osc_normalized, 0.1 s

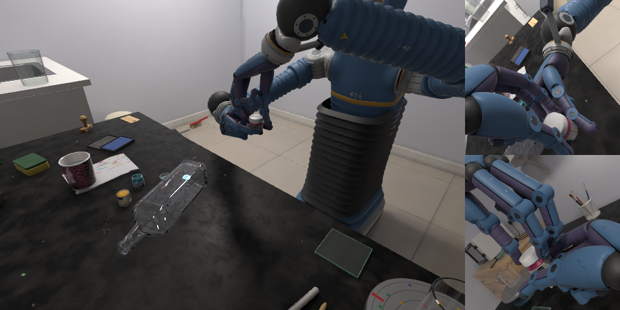R 897 83 204, -17 98 -5, 98 17 7, 8, tips 16 30 145, 15 70 142, 6 37 69, -9 36 58. L 918 77 239, -1 0 -100, -9 100 0, 47, tips 15 -9 144, 24 -71 143, 6 -72 142, -9 -32 70. Camera 1340 444 459, -59 -63 -50, -72 69 -1

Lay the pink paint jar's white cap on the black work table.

[0.001, 0.002, -0.001, 0.000, 0.000, 0.000, 1.00, 0.000, 0.000, 0.000, 0.000, 0.000, 0.000, 0.000, 0.000, 0.000, 0.000, 0.000, 0.000, 0.000, 0.000, 0.000, 0.000, 0.000, 0.000, 0.32, 0.000, -0.008, 0.000, 0.000, 0.013, 0.000, 0.000, 0.009, 0.000, 0.000, 0.000, 0.000]
